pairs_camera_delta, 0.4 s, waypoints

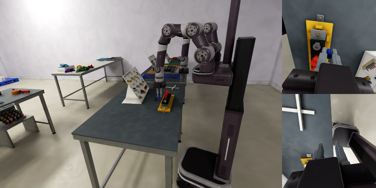R 436 -142 1497, 7 93 37, 98 1 -22, 34. L 155 11 1196, 7 93 37, -92 -8 37, 16. Base. Camera 569, -7 -93 -36

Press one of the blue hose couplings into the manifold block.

R: position x=+1 y=+0 z=+0 rotation rx=-0.1 ry=+0.0 rz=+0.1 | L: position x=+1 y=-1 z=+0 rotation rx=-0.2 ry=+0.0 rz=+0.0 grip=-16 | base forward=-35 left=-12 turn_left=+5.0
